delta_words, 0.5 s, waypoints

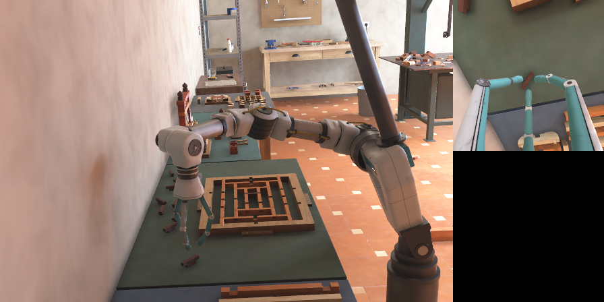R -138 644 1219, -3 100 0, 70 2 -71, 30, tips 0 -21 199, 18 11 200, -19 11 200. Base. Camera 710, -2 29 96, 100 6 0

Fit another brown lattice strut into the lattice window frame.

R left 7 down 15 near 14 ccw 1 tipleft 1 open 1t500500500i500500500m500500500 B500500500
